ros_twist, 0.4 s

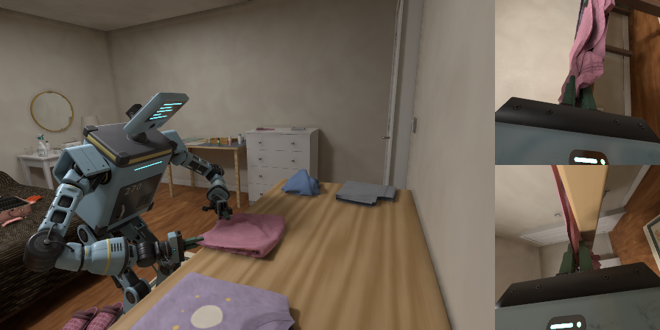R 515 -108 790, 65 76 0, 0 0 -100, 8. L 520 103 789, 69 -72 -1, 0 1 -100, 8. Base. Camera 1128 -913 1333, -42 87 -24, 90 43 -4

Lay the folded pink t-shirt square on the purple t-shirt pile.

right_twist: {linear: {x: 0.000, y: 0.000, z: 0.000}, angular: {x: 0.00, y: 0.00, z: 0.00}}
right_gripper: {position: 0.008}
left_twist: {linear: {x: 0.000, y: -0.001, z: 0.001}, angular: {x: 0.00, y: 0.00, z: -0.01}}
left_gripper: {position: 0.005}
cmd_vel: {linear: {x: 0.000, y: 0.000}, angular: {z: 0.000}}
